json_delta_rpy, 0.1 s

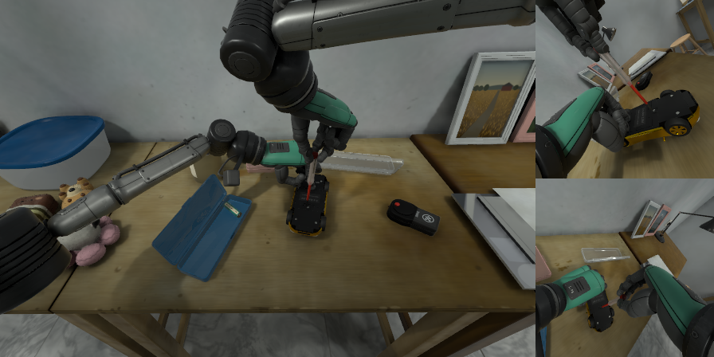R 554 -39 179, 3 -1 -100, 56 -83 3, 2, tips 15 39 124, 24 55 125, 6 57 125, -10 43 56, -22 42 51. L 614 -48 51, 7 -47 -88, -8 88 -47, 0, tips 21 -44 80, 17 -50 125, 6 -44 74, -10 -40 66, -22 -38 60. Base. Head 5 25. Camera 222 8 418, 74 7 -67, 8 -100 -2

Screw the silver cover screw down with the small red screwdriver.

{"right": {"rotation": {"roll": 0.0, "pitch": 0.0, "yaw": 8.7}, "grip": 0.00}, "left": {"index": {"index_x": -0.9, "index_y": 0.2, "index_z": 0.0}}}
